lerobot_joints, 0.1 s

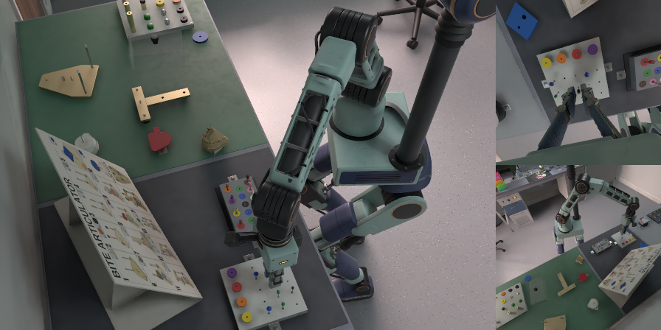R joints -59 29 5 86 -3 65 47, 279 478 67, 0 1 -100, 30 -95 -1, 15. Torso joints 239. Base. Camera 325 976 1138, 0 -60 -80, -100 1 -1
{"j1.pos": -58.6, "j2.pos": 29.1, "j3.pos": 5.5, "j4.pos": 85.7, "j5.pos": -2.9, "j6.pos": 64.9, "j7.pos": 47.1, "grip.pos": 11, "t1.pos": 238.7, "forward.pos": 0.0, "left.pos": 0.0, "turn_left.pos": 0.0}

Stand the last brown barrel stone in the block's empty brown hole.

{"j1.pos": -58.5, "j2.pos": 29.3, "j3.pos": 5.4, "j4.pos": 85.9, "j5.pos": -2.9, "j6.pos": 64.4, "j7.pos": 47.1, "grip.pos": 11, "t1.pos": 238.7, "forward.pos": -0.1, "left.pos": -0.1, "turn_left.pos": 0.0}
